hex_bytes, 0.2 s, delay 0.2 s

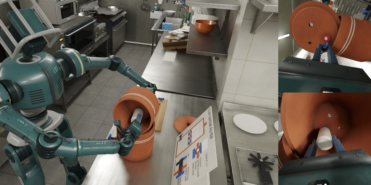R 14 701 905, 22 6 97, 55 -83 -8, 49. L 66 709 1059, -21 -6 -98, -7 100 -5, 20. Base. Camera 919, 2 51 86, 100 -4 0

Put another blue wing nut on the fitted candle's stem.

800800800800800800A437FD805806800800800FFF800800800
